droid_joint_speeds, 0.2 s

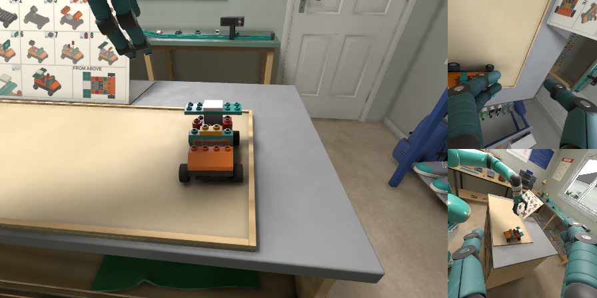R joints 11 56 52 139 124 -74 52, 290 -242 407, 45 86 -23, 84 -33 43, 126, tips 0 -75 146, 12 74 147, -12 74 147. L joints 91 67 -71 116 -114 73 91, 537 168 204, 52 -7 -85, 82 31 48, 70, tips 0 44 144, 12 -43 145, -12 -43 146. Torso joints 472. Base. Head 5 35. Camera 195 8 240, 81 7 -58, 9 -100 0

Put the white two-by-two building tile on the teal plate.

[0.00, 0.00, -0.01, -0.01, 0.00, 0.00, -0.01, 0.00, 0.000, 0.000, 0.000, 0.000, 0.000, 0.000, 0.000, 0.000, 0.000, -0.21, 0.22, 0.01, 0.24, -0.42, -0.21, 0.26, 0.45, 0.000, 0.000, 0.000, 0.000, 0.000, 0.000, 0.000, 0.000, 0.000, 0.000, 0.000, 0.000, 0.00, 0.00, 0.00]
